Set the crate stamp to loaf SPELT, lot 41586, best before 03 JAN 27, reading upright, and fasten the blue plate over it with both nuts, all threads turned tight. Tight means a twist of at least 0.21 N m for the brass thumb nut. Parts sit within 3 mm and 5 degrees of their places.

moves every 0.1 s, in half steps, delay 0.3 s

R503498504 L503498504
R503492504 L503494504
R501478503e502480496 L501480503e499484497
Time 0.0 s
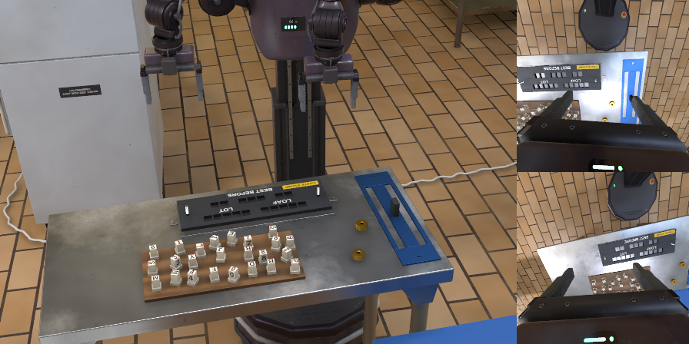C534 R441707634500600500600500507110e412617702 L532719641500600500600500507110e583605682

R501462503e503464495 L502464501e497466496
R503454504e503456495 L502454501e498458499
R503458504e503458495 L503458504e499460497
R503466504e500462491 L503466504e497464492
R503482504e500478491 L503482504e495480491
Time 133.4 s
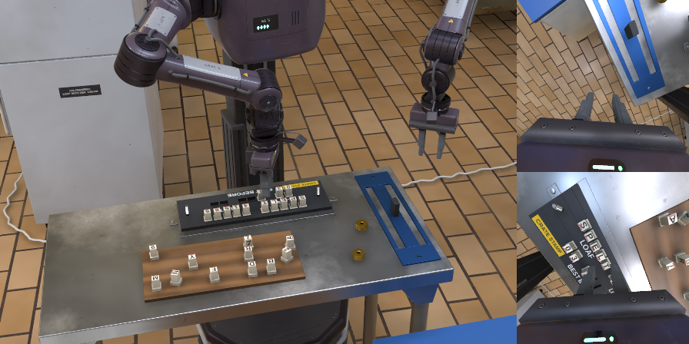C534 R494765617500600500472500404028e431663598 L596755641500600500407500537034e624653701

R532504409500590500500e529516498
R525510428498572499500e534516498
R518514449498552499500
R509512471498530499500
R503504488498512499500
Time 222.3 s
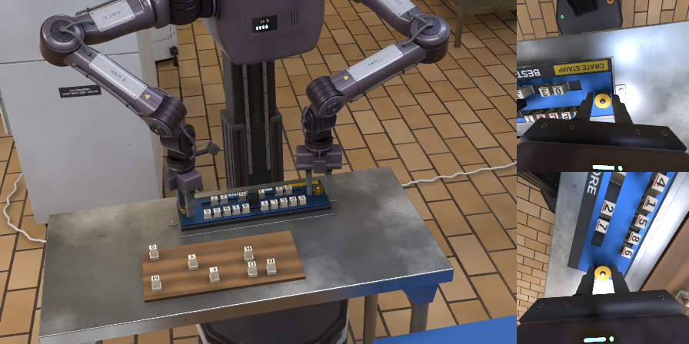C534 R443775616500600500558500418029e383664630 L525775632499600500600501500030e591682655

hold
R501498503500518500500 L501498503500516500500
R501498503500538500500 L501498503500538500500e494486490
R501498503500568500500 L501498503500568500500
R501498503500594500500 L501498503500594500500
R501498503500606500500 L501498503498606499500e490470484
R502498501500608500500 L503498504498608499500
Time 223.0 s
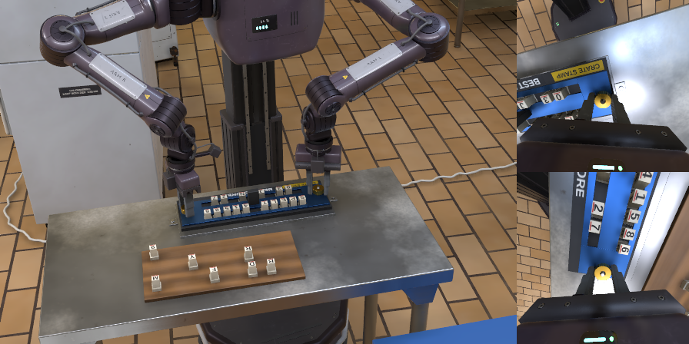C534 R443775616500600500539500408029e383664630 L525775632499600500598501480029e591681654

R502498501500608500500 L504498502498608499500
R502498501500610500500 L504498502499608497500e486466482
R502498501500610500500 L504498502499608497500
R502498501500610500500 L504498502498610499500
R500498500500608500500e503498495 L504498500498610499500e484460486
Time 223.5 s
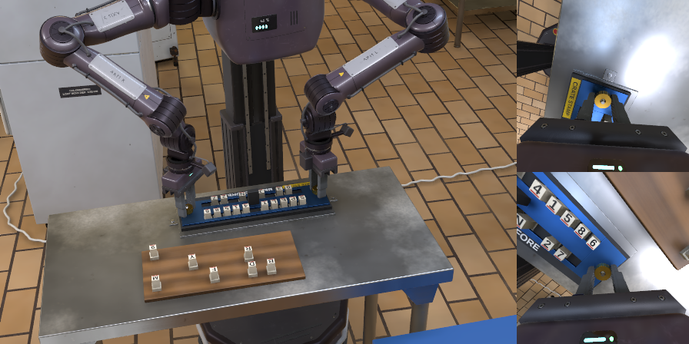C534 R443775616500600500443500418029e382665630 L525775632499600500535500406029e589673650

R500498500500608500500 L504498500498608499500
R500498500500608500500 L503498499498608499500
R500498500500610500500 L503498499498608499500e478462485
R500498500500610500500 L504498497498608499500e484480492
R500498500500610500500 L504498497497608501500e496490498
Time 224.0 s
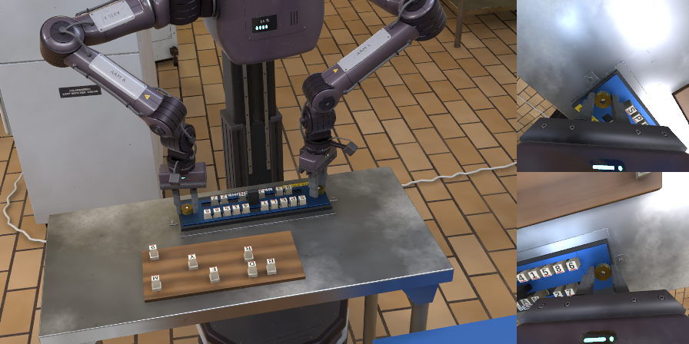C534 R443775616500600500400500508029e382665630 L525776632500600501437500423029e585664646

R500498500499608502500 L504498497497608501500e499494497
R500498500499608502500e501502498 L502498496497608501500e500502500
R499498502500608500500 L502498496497608501500e499496497
R499498502500608500500 L501498498497608501500e500498500
R499498502500608500500e502498496 L499498497497608501500e506508505
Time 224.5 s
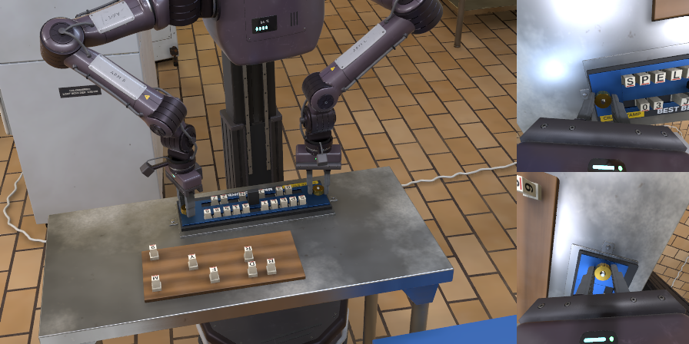C534 R443776616500600500456500590029e382666631 L525776632500600501401500516029e581659644

R499498502500610500500 L499498497497608501500e502502501
R499498502500610500500e501498498 L499498497497608501500e500502500
R499498502500608500500 L498498499498608499500e496500498
R499498502500608500500 L498498499498608499500e499498497
R499498502500608500500 L498498499499608502500e502500501
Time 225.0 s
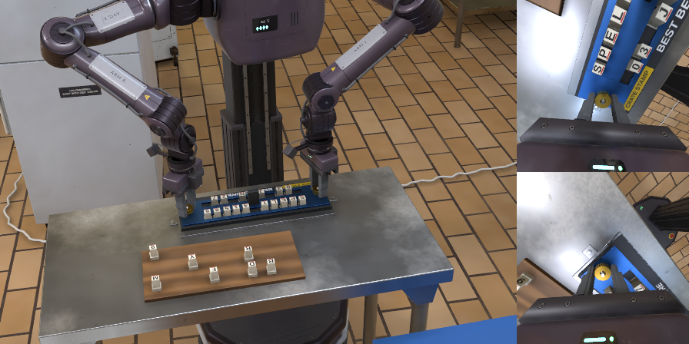C534 R443776616500600500556500583029e382665631 L526776632500600500463500593029e582659644

R499498502500602500500 L498498499499602502500e499496497
R501498503500590500510 L499498502499590502510
R501498503500554500508 L499498502497554501508
hold
R501498503500502500500 L501500503500502500500
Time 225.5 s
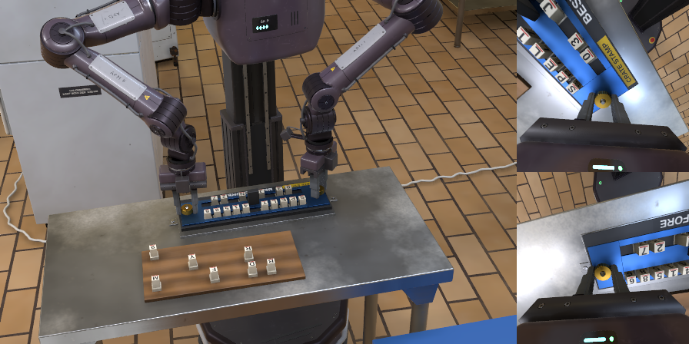C534 R443776616500600500600500498029e382666631 L526776632500600500558500581029e581658644

L501500503
hold
R501500503500496500500 L501498503500496500500
R501500503500484500500 L501498503500484500500
R500498504500466500500 L501500503500466500500
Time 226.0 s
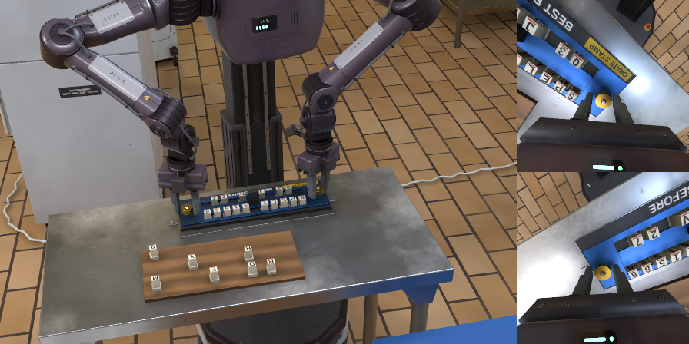C534 R443776615500600500598500482037e382666631 L525776632500600500570500571037e580656643

R501498503500434500500 L501500503500434500500
R501498503500408500500 L501498503500404500500
R501498503500398500500 L503498504500394500500
R501498503500394500500 L503500504500394500500
R501498503500394500500 L501500503498392499500
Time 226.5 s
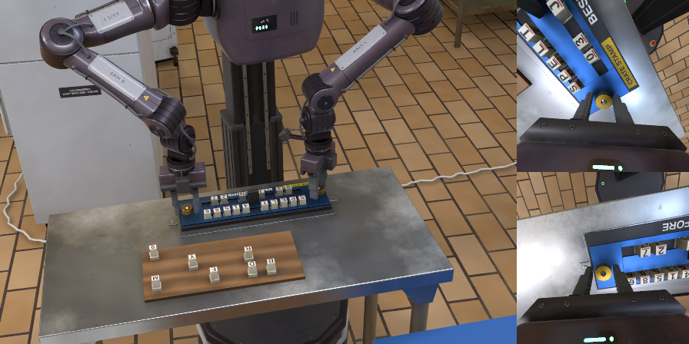C534 R443776616500600500598500521037e382666631 L525776632500600500538500593037e582659644

R501498503498394499500e504496495 L501500503498392499500
R501498503498394499500 L501498503500392500500
R501498503499392502500 L501498503500392500500
R501500503499394502500 L501500503500394500500
R502500501500394500500 L502500501500392500500
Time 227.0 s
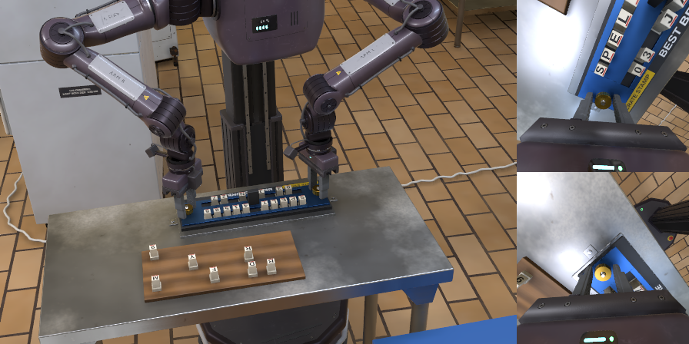C534 R443776616500600500534500594037e382666631 L525776632500600500440500580037e587669648

R501498503500394500500 L502500501500392500500
R501498503500394500500 L501500503500392500500
R501498503500394500500e503494493 L500498504500392500500e503516508
R501498503500394500500 L500498504500392500500e498500499
R501498503498394499500 L502498501500392500500e498500499
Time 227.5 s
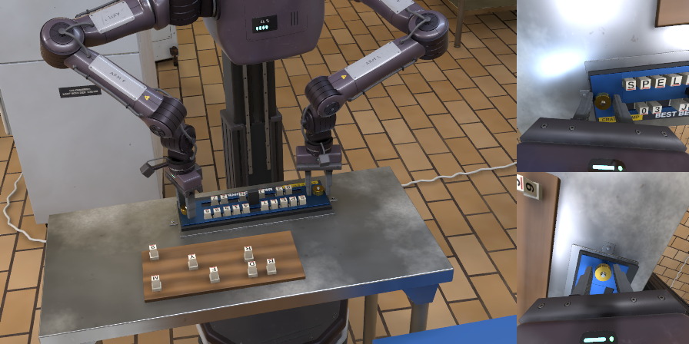C534 R443776616500600500438500579037e382666631 L525776632500600500401500489037e590678653

R501500503500394500500 L501500503500394500500e499496497
R501498503500394500500 L501500503500394500500
R501498503500394500500 L501498503500392500500e498500499
R501498503498394499500 L501498503500392500500e498500499
R501498503498394499500 L501498503500392500500e497496496
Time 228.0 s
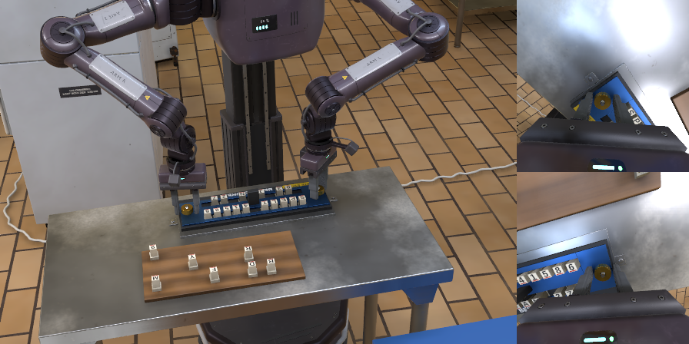C534 R443776615500600500401500488037e382665630 L525776632500600500458500409037e591680653

R501498503499394502500 L501500503500392500500e498500499
R499498502499396502500 L499498502500392500500e497496496
R501498503500396500500 L501500503500392500500e498502499
R501498503500394500500 L501500503500394500500e499496497
R501498503500400500500 L501498503500400500500
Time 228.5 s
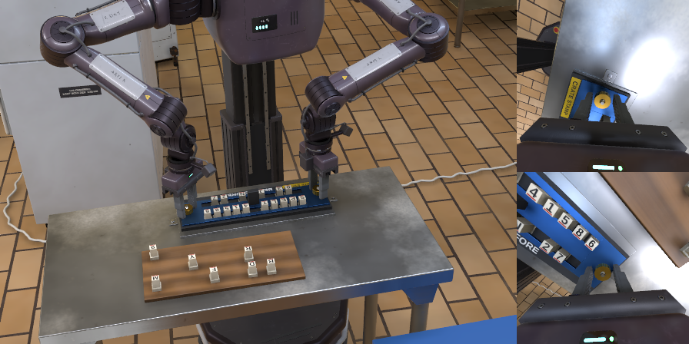C534 R443776616500600500458500409037e383664630 L525776632500600500557500418037e591681654

R501500503500414500500 L501498503500412500500e502510505
R501500503500448500500 L503500504500446500500
R501498503500482500500 L501500503500482500500
R501498503 L501498503
R501498503500500500463 L501498503500500500463
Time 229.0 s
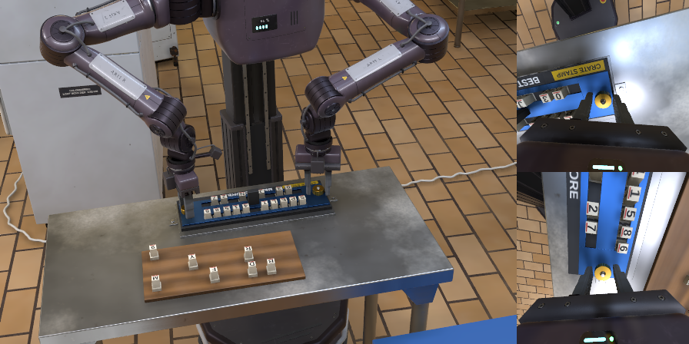C534 R443776616500600500543500410037e383664630 L525776632500600500600500494037e591681654

hold
hold
hold
hold
hold
R501498503500504500500 L501498503499504502500
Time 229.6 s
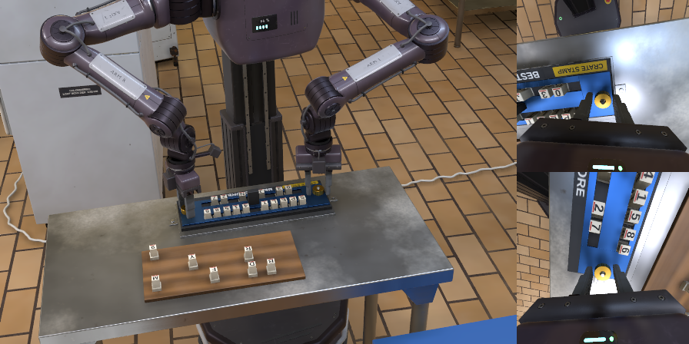C534 R443776616500600500547500412032e383664630 L525776632500600500600500498035e591682654

R501498503500516500500 L501498503499516502500
R501498503500534500500 L501498503500536500500
R501498503500564500500 L501500503500566500500
R501498503500590500500 L501500503500594500500e493476486
R501498503500602500500 L501500503500604500500
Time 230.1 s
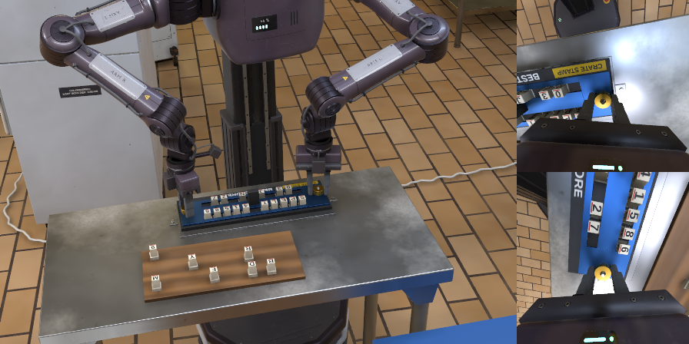C534 R443776616500600500542500409029e383664630 L525776632500600500600500492029e591681654

R502498501500604500500 L502500501500606500500e492466483
R502498501500604500500 L504500502500606500500
R502498501500604500500e505498494 L504500502498606499500
R502498501500604500500 L504500502498608499500
R502498501500604500500 L504500502498608499500
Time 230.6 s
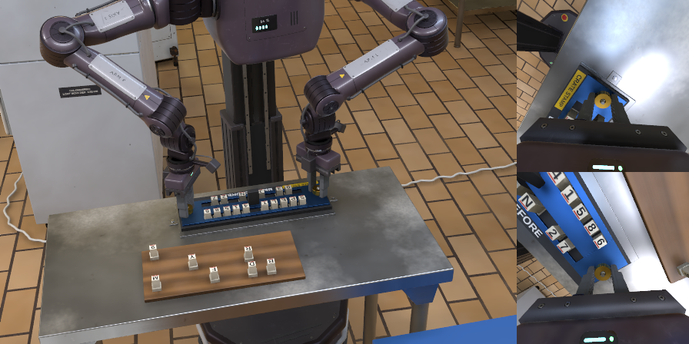C534 R443776616500600500462500407029e382665630 L525776632500600500560500420029e589675651

R500498500500604500500 L504500500498608499500e483466485
R500498500500604500500 L503500499498606499500
R500498500500604500500 L503500499498606499500
R500498500500602500500 L503500499497606501500e482462487
R500498500500598500500 L503500499497602501500e483468490
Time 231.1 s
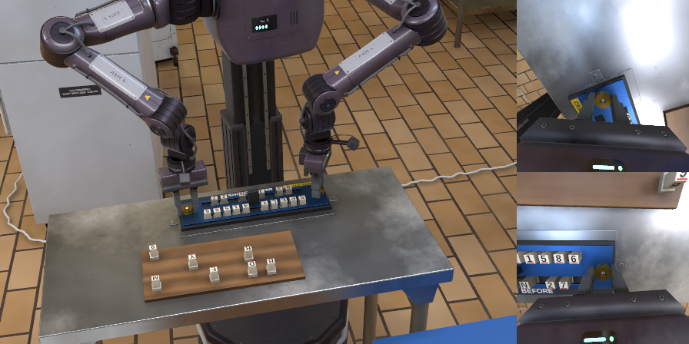C534 R443776616500600500402500481029e383665630 L525776632500600500463500407029e586666647

R500498500499586502500 L503500499498588499500e495490496
R500498500499552502500 L503500499498552499500
hold
hold
hold
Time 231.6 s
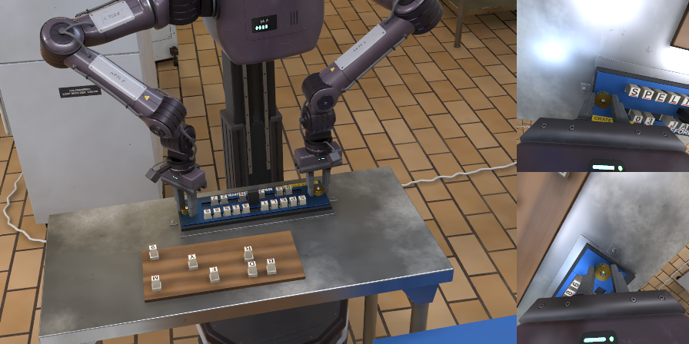C534 R443776616500600500426500567029e382666631 L525776632500600500403500477029e582659644

R499498502500514500500 L501500498500514500500
R499498502500530500500 L501500498498532499500e498502499
R499498502500554500500 L501500498497558501500e504504502
R499498502499574502500e500496496 L501500498497578501500e504506500
R499498502499562502500 L501500498498566499500e505510503
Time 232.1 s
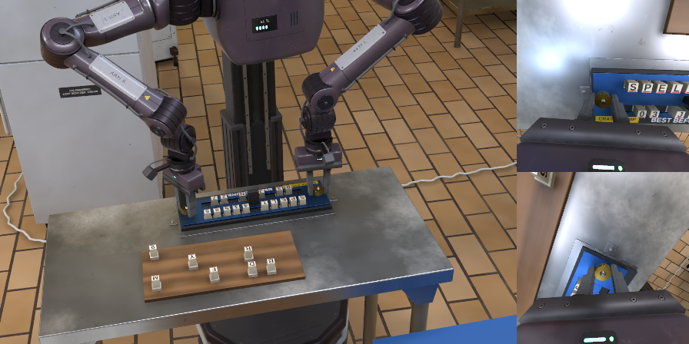C534 R443776616500600500435500576029e382666631 L525776632500600501401500490029e581659644

R499498502500540500500 L501500498500544500500
R501498503500498500500 L501498503500498500500e500502500
hold
hold
hold
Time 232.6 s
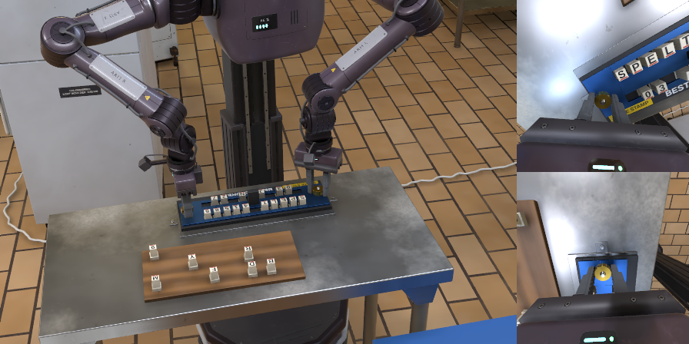C534 R443776616500600500480500598029e382665630 L525776632500600501409500542029e582660644

hold
R501498503500514500500
R501498503500534500500
R501498503500500500500 L501498503500500500500
hold
hold
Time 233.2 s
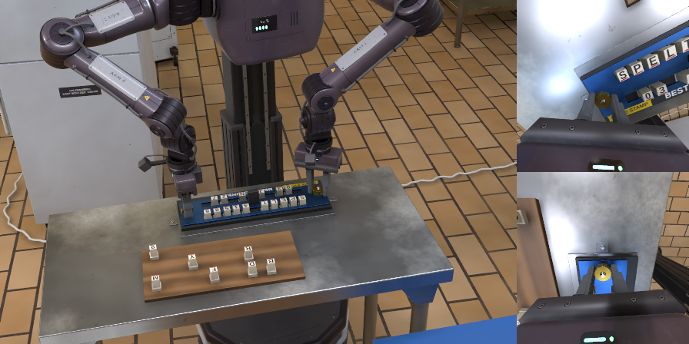C534 R443776616500600500476500597029e382666631 L525776632500600500406500535029e582660645

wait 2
R501498503500502500500 L501498503500502500500
R501498503500514500500 L501498503500514500500
R501498503500532500500 L501498503500534500500
R501498503500560500500 L501498503500564500500e499496497
R501498503499586502500 L501500503500586500500
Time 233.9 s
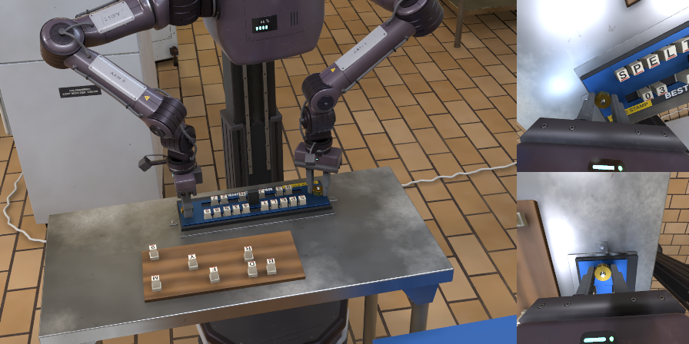C534 R443776616500600500477500597029e382666631 L525776632500600500406500535029e582660645

R500498504499596502500 L501500503500596500500e498500499
R500500504500594500500 L501500503499596502500e503500499
R502500505500592500500 L502500505499592502500e503502504
R502500505500580500500 L502498505500580500500
R502498505500548500500 L502498505500548500500
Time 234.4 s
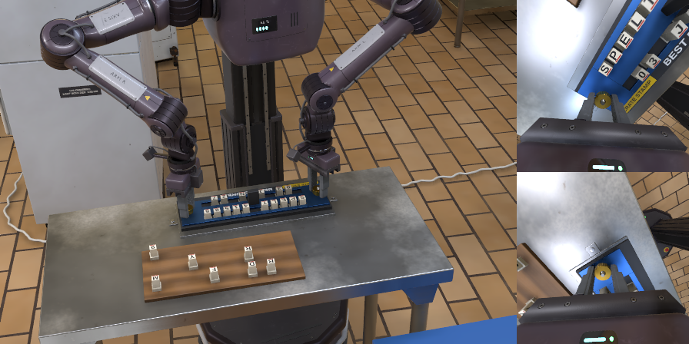C534 R443776616500600500536500593030e382666631 L525776632501600500444500583030e581659644

L500498504500518500500
R502498505500504500500
hold
R502498505500502500521 L500498504500502500521
hold
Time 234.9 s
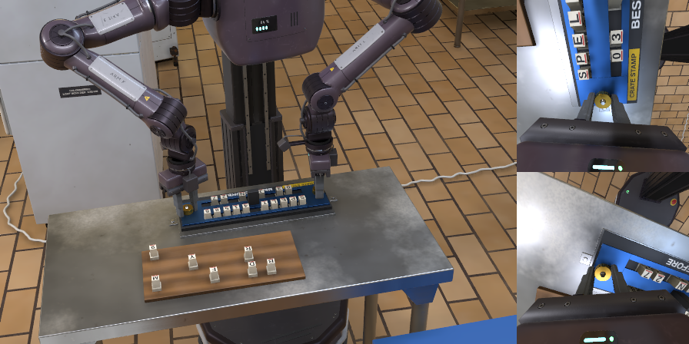C534 R443776616500600500580500560029e382666631 L526776632500600500497500600029e580657644

hold
hold
hold
hold
hold
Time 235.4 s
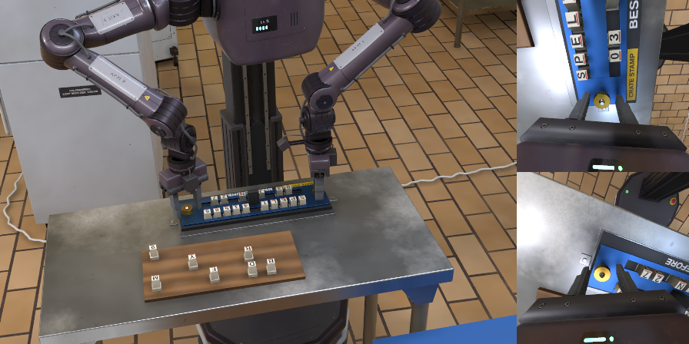C534 R443776616500600500581500559050e382666631 L525776633500600500498500600050e580657644

R502488501 L501488503
R501470503 L501472503
R496444503 L505444504
R489422499 L511422510
R468410494 L532410522
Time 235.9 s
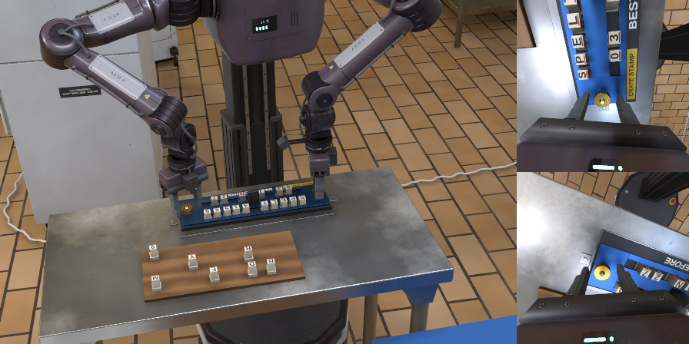C534 R443774616500600500581500559050e382666631 L525774632500600500498500600050e580657644

R445410490 L552410531
R435420487 L558422536
R438436486 L556438535
R458462491 L539464525
R478486494e495504515 L521486512
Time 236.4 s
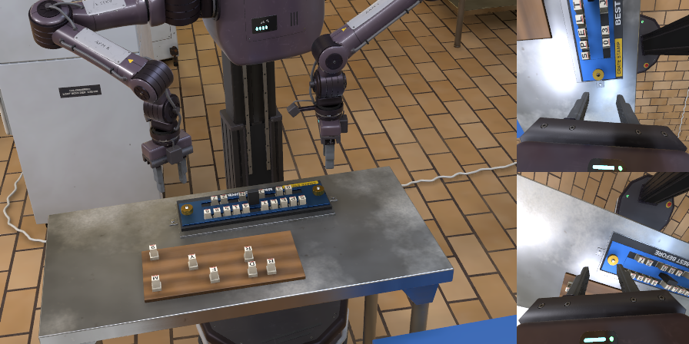C534 R434752614500600500581500559050e374659645 L533752637500600500498500600050e590642651

R491496496 L509498504
hold
hold
hold
hold
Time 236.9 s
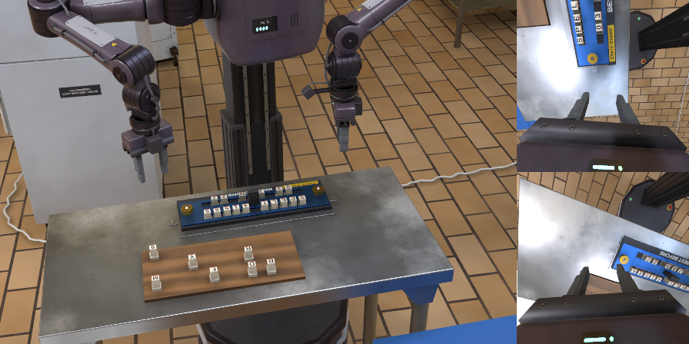C534 R426745612500600500581500559050e371657656 L541746641500600500498500600050e600636661

hold
L498502499500496500494
L491508496500490500500
L478520490500480500500
L466536484500468500500
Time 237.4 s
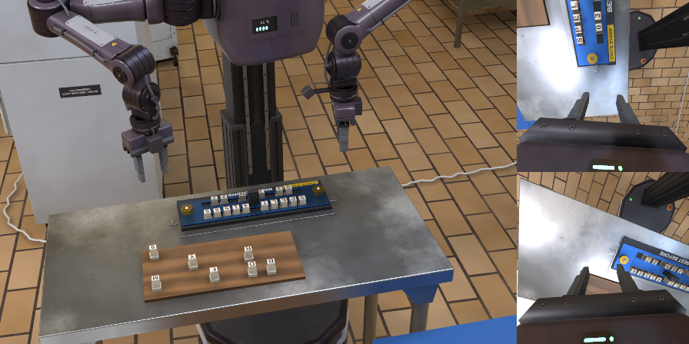C534 R426745612500600500581500559050e371657656 L541746641500600500497500600050e599636661

L456550477500458500500
L452558475499454502500
L459556479497460501500
L469546486498470499500
L481528493500480500500
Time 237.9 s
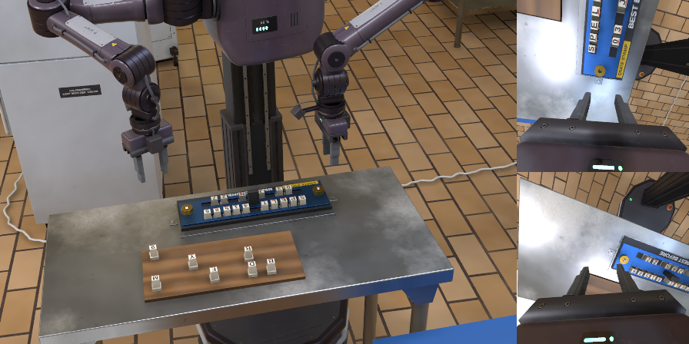C534 R426745612500600500581500559050e371657656 L532755636500600501469499595044e593643653

L492512498499490502500
L498502499
hold
L501500503
hold
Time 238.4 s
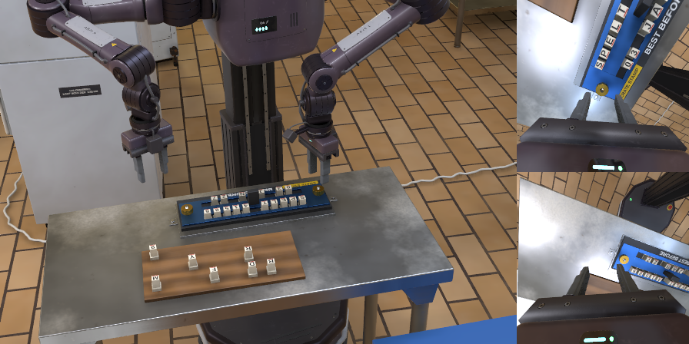C534 R426745612500600500581500559050e371657656 L525764633500600501450500587044e586654647

hold
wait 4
L501506503
L500514500
L500528500
L502538501
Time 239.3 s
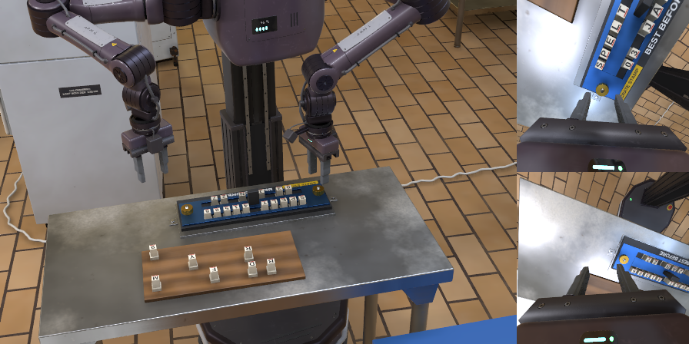C534 R426745612500600500581500559050e371657656 L525765633500600500450500587044e586654647

L501538503
L501532503
L503520504
L502508501498500499500
hold
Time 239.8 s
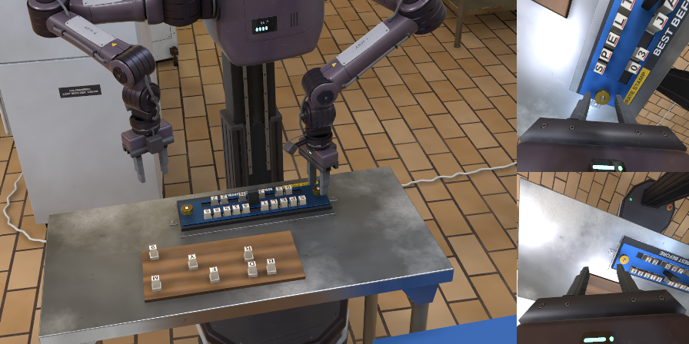C534 R426745612500600500581500559050e371657656 L525773632500600501450499587044e584659645

hold
L501498503500500500460
L501498503500500500460
L501500503500500500460
L501500503500500500460
L501500503500500500470
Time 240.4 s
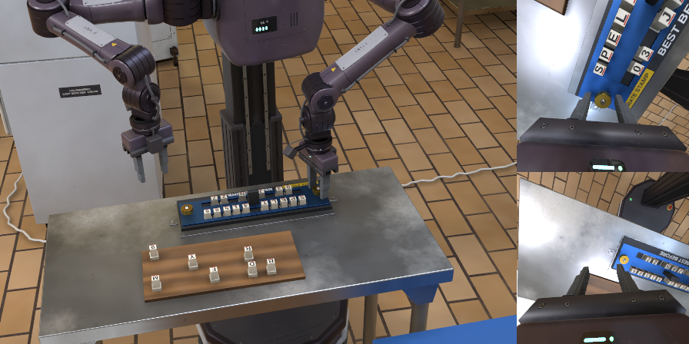C534 R426745612500600500581500559050e371657656 L525775632500600500450500587044e583661645

hold
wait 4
L501500503500508500500
L501500503499520502500
L501498503499538502500
L503498504500552500500
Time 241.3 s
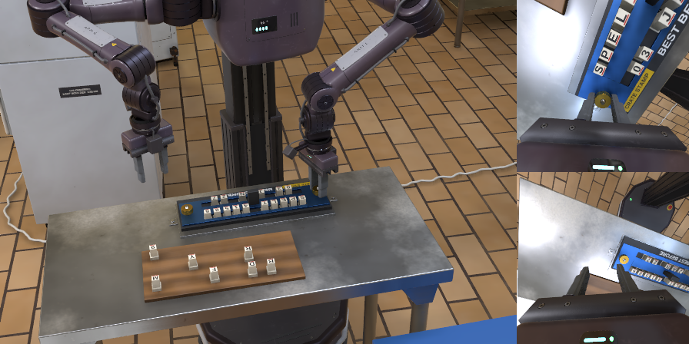C534 R426745612500600500581500559050e371657656 L525775632501600500451500587029e583661645

L501498503500556500500
L499498502500550500500e497498496
L501498503500530500500
hold
hold
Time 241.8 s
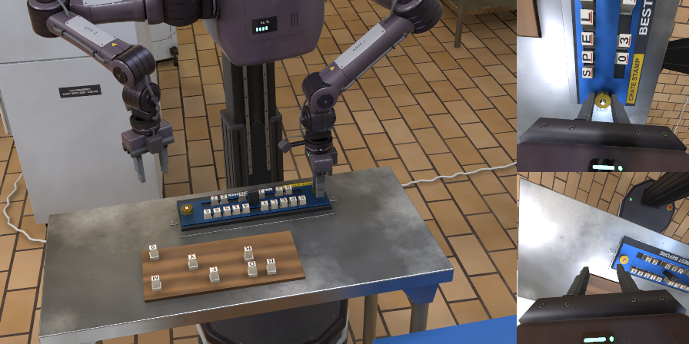C534 R426745612500600500581500559050e371657656 L525775632500600500489500599029e581658644

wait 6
L503500504500502500521
hold
hold
hold
hold
L499498502
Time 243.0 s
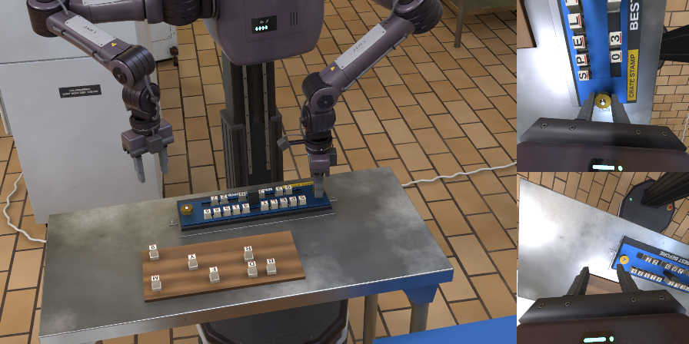C534 R426745612500600500581500559050e371657656 L525775632500600500497500600036e582658644

L499492502
L501482503
L503462504
L506436505
L518418513
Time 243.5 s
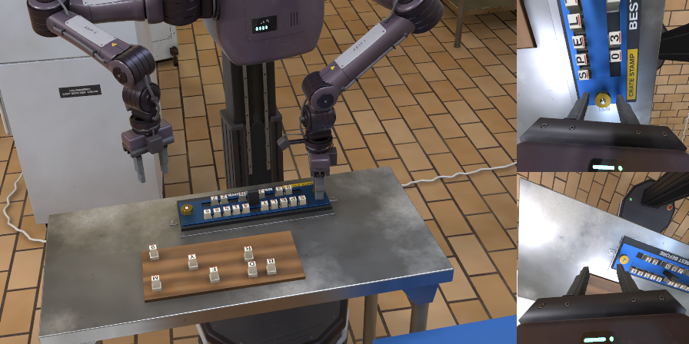C534 R426745612500600500581500559050e371657656 L525774632500600500498500600050e582658644

L541410526
L556414535
L560428537
L549448532
L530474521
